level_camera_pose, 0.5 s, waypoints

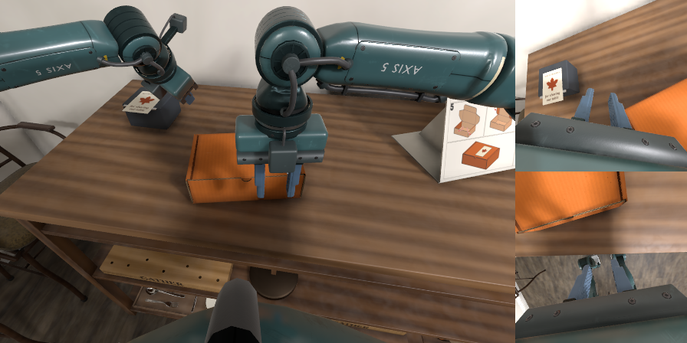R 28 298 261, 0 100 0, 100 0 4, 36. L -169 279 529, 5 76 64, 78 37 -51, 28. Base. Head -4 45. Camera 446, 0 71 71, 100 0 0
R507574315500600500600500504036 L458570382505576564578537449028 B500500500 E500500

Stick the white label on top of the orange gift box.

L435572386511561578535571439028
